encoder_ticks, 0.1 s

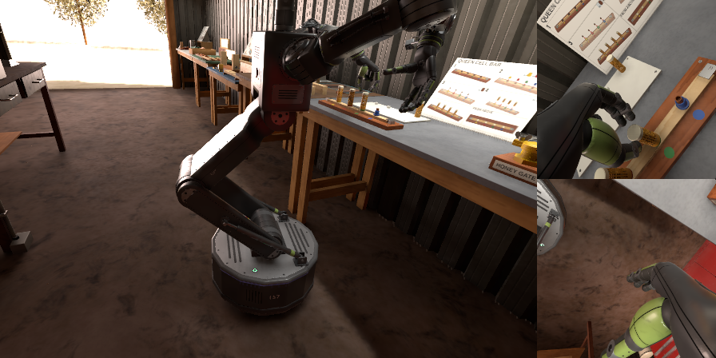R joints 135 53 -124 110 -60 115 -127, 288 -307 1011, -87 -17 -47, 50 -30 -81, 96, tips 15 -12 123, 21 106 124, 4 106 125, -13 107 122, -28 104 102. L joints 113 46 -101 127 -112 76 -104, 443 125 947, 3 3 -100, -99 15 -3, 29, tips 15 -25 125, 24 -69 126, 6 -69 126, -10 -40 66, -21 -39 60. Torso joints 312. Base. Camera -233 -1052 1132, 19 87 -45, 98 -19 5
3588,2646,633,3294,1370,3359,605,96,15,-12,123,21,106,124,4,106,125,-13,107,122,-28,104,102,3337,2568,898,3490,778,2908,868,29,15,-25,125,24,-69,126,6,-69,126,-10,-40,66,-21,-39,60,312,0,0,2048

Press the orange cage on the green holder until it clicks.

3588,2646,633,3294,1370,3359,605,96,15,-12,123,21,106,124,4,106,125,-13,107,122,-28,104,102,3337,2569,897,3492,776,2908,870,16,15,-32,125,24,-63,126,6,-63,126,-10,-40,66,-22,-39,60,312,0,0,2048
